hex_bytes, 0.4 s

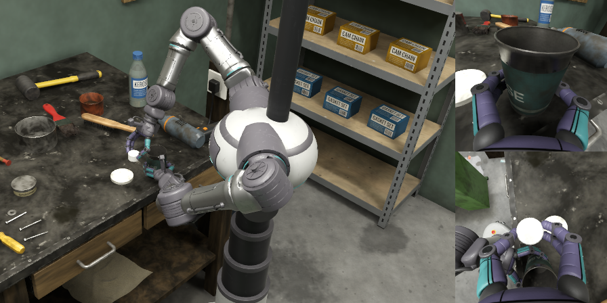R -188 870 1191, -38 84 -39, -72 0 69, 25, tips 0 -20 96, 8 17 96, -8 16 96. L -133 955 1255, -38 21 90, 92 0 39, 50, tips 0 31 95, 8 -30 97, -8 -30 97. Camera 990, 5 58 82, 100 -8 0

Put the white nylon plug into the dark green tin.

5128375C38FE81B67AE108008008008007F68018007F680180080080080080080092D800800800800800800800800800
